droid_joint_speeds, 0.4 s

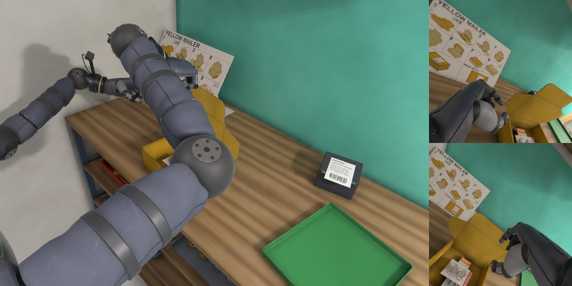R joints 95 -3 -75 79 45 -92 70, 592 133 1124, 20 1 -98, 98 9 20, 26, tips 15 20 124, 15 77 125, 6 44 74, -10 40 66, -21 39 59. L joints 23 41 9 78 96 -63 22, 613 379 996, 22 -93 -30, -97 -24 3, 7, tips 16 -30 123, 16 -61 123, 6 -43 73, -10 -40 65, -22 -39 59. Torso joints 677. Base. Camera 189 -424 1501, 55 57 -61, 75 -66 6

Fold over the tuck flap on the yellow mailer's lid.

[0.27, -0.45, -0.40, -1.30, 0.39, 0.67, -0.33, 0.80, 0.000, 0.016, -0.003, 0.000, -0.010, -0.003, 0.000, 0.000, 0.000, 0.000, 0.000, 0.000, 0.000, 0.000, 0.000, 0.21, -0.29, -0.07, -0.22, 0.00, 0.23, -0.06, 0.82, 0.000, 0.000, 0.000, 0.000, 0.000, 0.000, 0.000, 0.000, 0.000, 0.000, 0.000, 0.000, 0.000, 0.000, 0.000, -0.004, 0.000, 0.000, 0.000]
